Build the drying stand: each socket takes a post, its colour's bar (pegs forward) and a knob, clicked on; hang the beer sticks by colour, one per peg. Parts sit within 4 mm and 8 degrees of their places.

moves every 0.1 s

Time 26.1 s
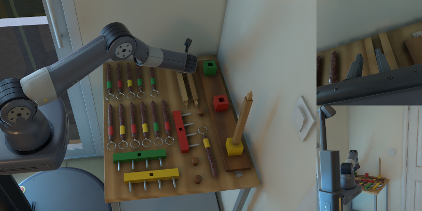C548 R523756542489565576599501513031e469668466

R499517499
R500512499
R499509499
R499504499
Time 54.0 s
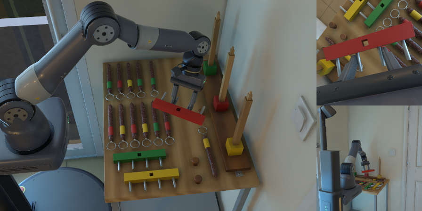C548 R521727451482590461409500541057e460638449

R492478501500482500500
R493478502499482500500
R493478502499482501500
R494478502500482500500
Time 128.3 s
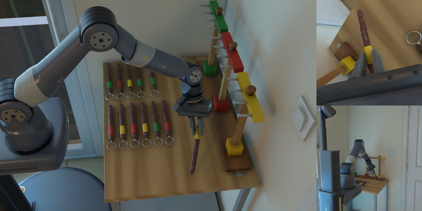C548 R535741431518592465412531537017e460635438

R492482494511510492500
R493482493511511491500
R494481493512511491500
R496480493512511491500
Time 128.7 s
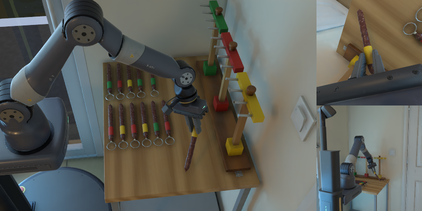C548 R533733428526594478424534556017e452625433

R498480493512510491500
R500480493512510491500
R502480493512511491500
R504480494511510492500
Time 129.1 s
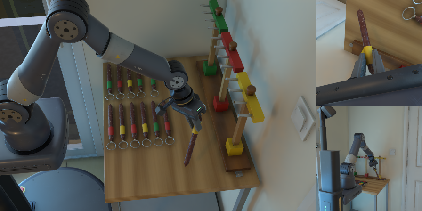C548 R533725426536593490440531573017e445619428

R505479493511510491500
R506480493512511491500
R508480493512511491500
R510480493512510491500
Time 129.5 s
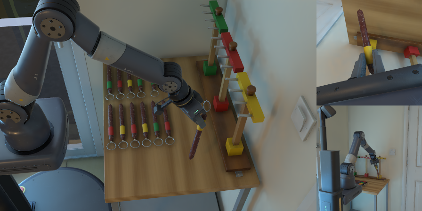C548 R536716423547588499456524587017e439616424

R510481494512510491500
R511481494511511491500
R513481494511511491500
R515483495512510491500
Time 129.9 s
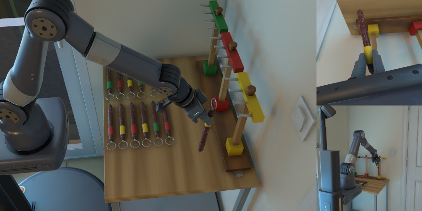C548 R541708420559580505474513596017e437614422

R517486496512510491500
R518490499509508492500
R518495500507506494500
R511498501504504497500
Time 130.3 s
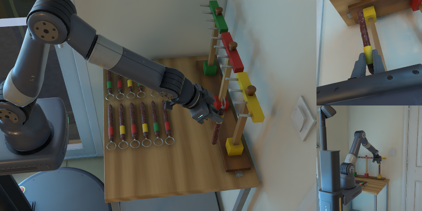C548 R549704419569572508487501599017e439615421

R504498500
hold
hold
hold
hold
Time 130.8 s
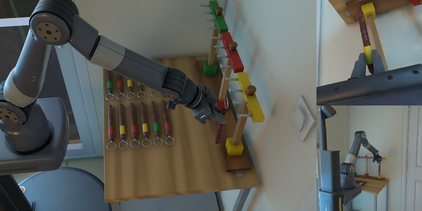C548 R551704419570571508489500599017e439616421

R509500501
R519501503
R523503503
R522505503
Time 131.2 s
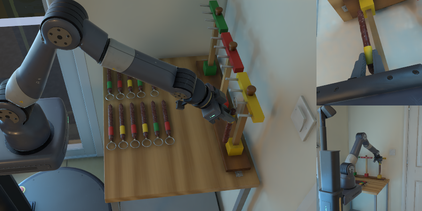C548 R559705420570571508489500599017e444619421

R514507502
R506507501500500499512
R501503500
hold
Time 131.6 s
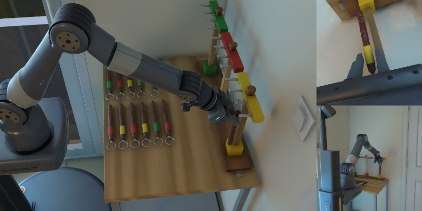C548 R562708421570571508489500599029e449622421

hold
hold
hold
hold
hold
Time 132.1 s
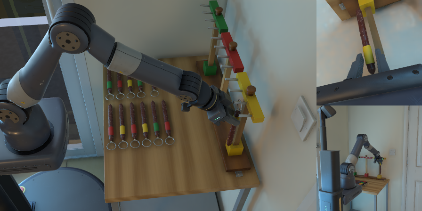C548 R562708421570571508489500599029e449622421

R488491498502502503500
R478483498504504505500
R473484500506507508500
R472493503508509511500
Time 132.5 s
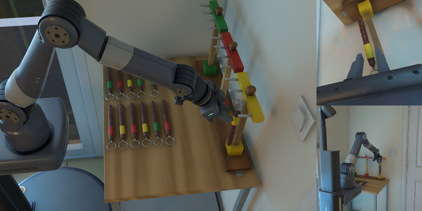C548 R554703421565575508495494600029e442618421

R473503506509510512500
R473509508509511512500
R474512509509511512500
R475514509510510512500
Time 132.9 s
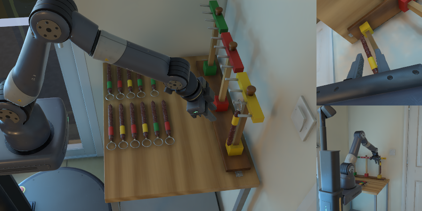C548 R543706424552585509514481597029e438615423

R476515509510510511500
R477515510509511511500
R477516511509511512500
R477516511509510512500
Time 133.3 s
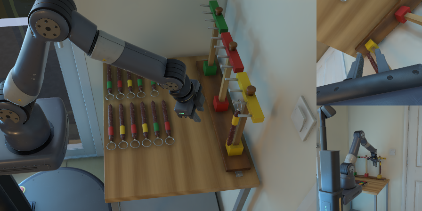C548 R533713429539591515533471590029e438615423

R477516511509510512500
R477516511509510512500
R477516511510511512500
R477516510510511512500
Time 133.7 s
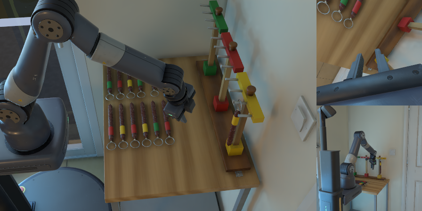C548 R523720434525594523552467579029e440616423

R477516510509510512500
R478516511509510512500
R478515512510510512500
R478515511510510512500
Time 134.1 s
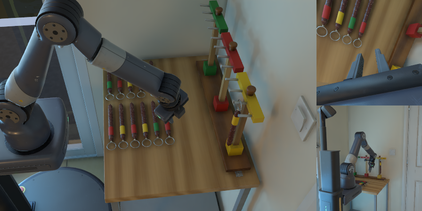C548 R514727439512593533570468564029e442617423

R478515511509511512500
R478515511509511512500
R479515511509510511500
R479515511509510511500
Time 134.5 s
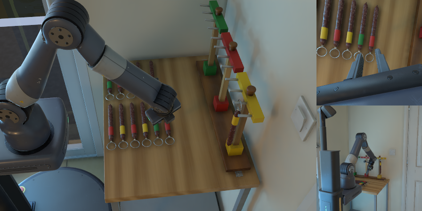C548 R504734444502589545584474547029e445620421

R478515512510511512500
R479515512510511512500
R480516511509510512500
R480516510509510512500
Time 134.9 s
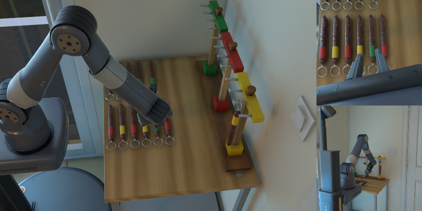C548 R496741449495582557594485530029e450624420

R481516510509511511500
R483517509509510511500
R487519507508508509500
R493518504505506507500
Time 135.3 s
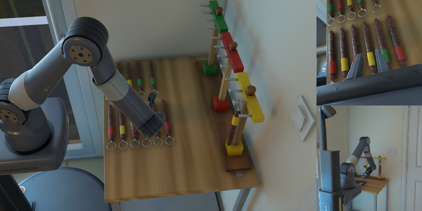C548 R489749453492572569599498514029e457630417

R496511502503503504500
R499503500501501501500
hold
R499499500
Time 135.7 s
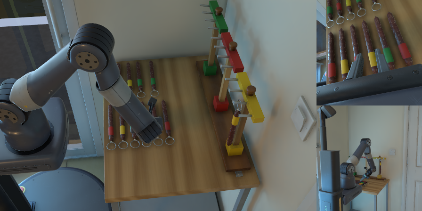C548 R488752454492570570599501511029e459633417

R499501500
R499510500
R500519500
R500520500
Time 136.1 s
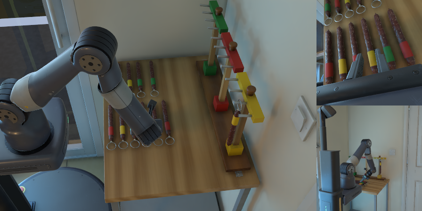C548 R488756454491570570599501511029e462636416

R500517500
R499513500500500499500
R499509499
R499505499
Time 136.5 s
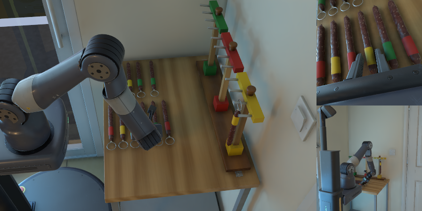C548 R488763454492571570599500511029e466641416

hold
hold
R499499500500500500486
hold
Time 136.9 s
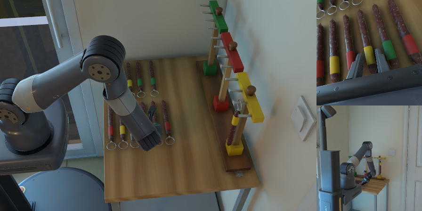C548 R488763454492571570599500511027e466642416

hold
hold
hold
hold
R501488499498497497500
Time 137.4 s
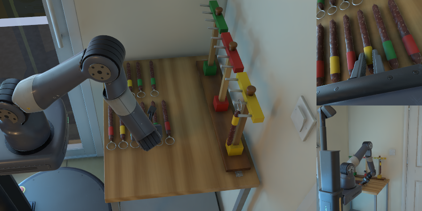C548 R488763454492571570599500512017e466642416

R503476498496494494500
R506474498493492491500
R509479497492491489500
R512481496491490489500
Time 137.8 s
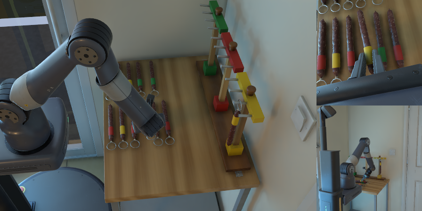C548 R491753453494579561596488525017e458632419

R514482496491489489500
R515482496491489488500
R515483496491490488500
R515483496491490488500
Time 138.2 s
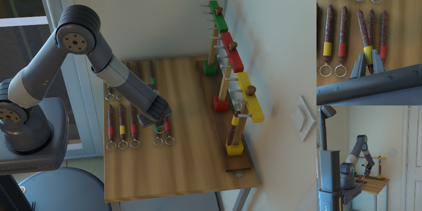C548 R498745451500587548587476543017e451625423

R516483496491489488500
R517483496491489488500
R516483496491490488500
R516483496491490488500
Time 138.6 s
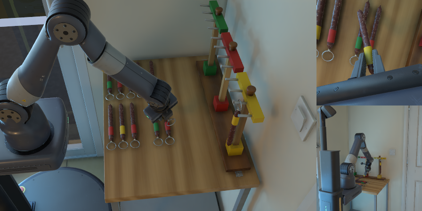C548 R506738449510593536574469560017e446620426

R517482496491490489500
R517482496492490489500
R516482496492489488500
R517482496491489488500
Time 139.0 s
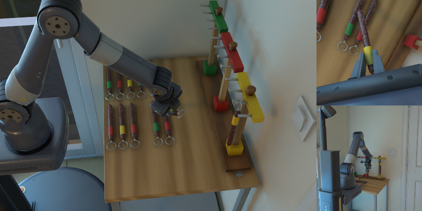C548 R513731448521594526557466575017e441617428

R517482496491490488500
R517482496491490488500
R517482496491490488500
R517482496491490488500
